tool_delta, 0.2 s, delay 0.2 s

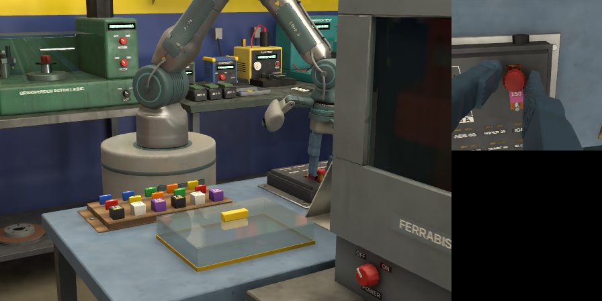R 227 423 1517, -11 99 -2, -98 -11 -19, 31. Base. Camera 499, 0 24 97, 100 0 0

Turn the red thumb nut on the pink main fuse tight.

R510495499500509418487 B500500500
